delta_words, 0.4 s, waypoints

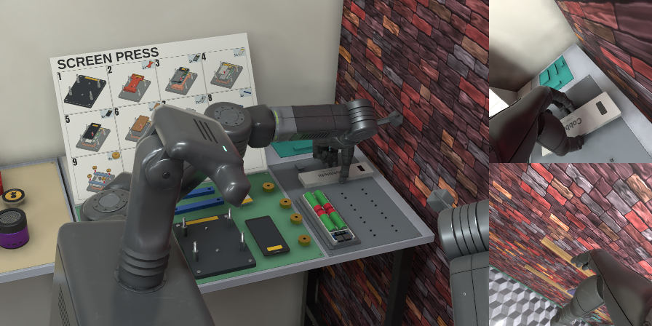R 378 775 792, 0 100 0, 94 0 34, 96, tips 15 -12 123, 21 106 124, 4 106 125, -13 107 122, -28 104 102. L 227 1001 1507, 0 100 0, 35 0 -94, 41, tips 15 -14 124, 24 -70 125, 6 -71 125, -10 -40 64, -21 -39 58. Base. Camera 1017, 1 55 84, 100 -1 0

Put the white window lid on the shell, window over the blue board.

R right 0 tipaway 0 L left 1 up 31 near 6 cw 3 close 16t502476495i498514497m499512496r500500496l501500496
